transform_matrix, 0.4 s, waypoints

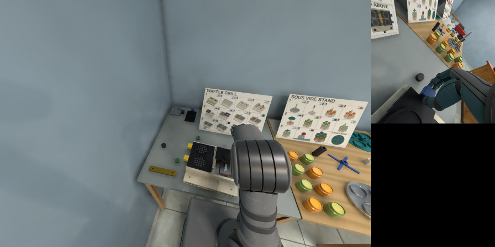R 410 -56 94, 1 14 -99, -6 -99 -14, 20, tips 13 23 104, 20 55 105, 6 55 105. Base. Camera 19 176 694, 69 15 -71, 21 -98 0
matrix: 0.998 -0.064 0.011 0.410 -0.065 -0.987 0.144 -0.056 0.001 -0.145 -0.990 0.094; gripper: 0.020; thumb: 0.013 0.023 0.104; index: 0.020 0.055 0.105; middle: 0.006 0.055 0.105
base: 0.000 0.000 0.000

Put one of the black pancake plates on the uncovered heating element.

matrix: 0.998 -0.065 0.007 0.411 -0.065 -0.994 0.083 -0.055 0.001 -0.083 -0.997 0.094; gripper: 0.005; thumb: 0.015 0.047 0.095; index: 0.019 0.045 0.101; middle: 0.005 0.045 0.101
